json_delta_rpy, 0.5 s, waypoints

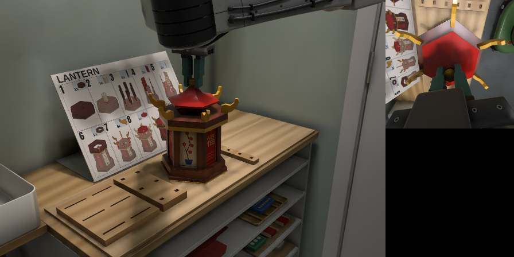R 742 51 255, 0 0 -100, -97 -25 0, 20. Base. Camera 91 784 527, 62 -69 -38, -75 -66 -1

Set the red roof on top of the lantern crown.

{"arm": {"position": {"x": 0.1, "y": 1.1, "z": -2.9}, "rotation": {"roll": 0.0, "pitch": 0.0, "yaw": 0.1}, "grip": 0.00}, "base": {"forward": 0.1, "left": 0.0, "turn_left": 0.0}}
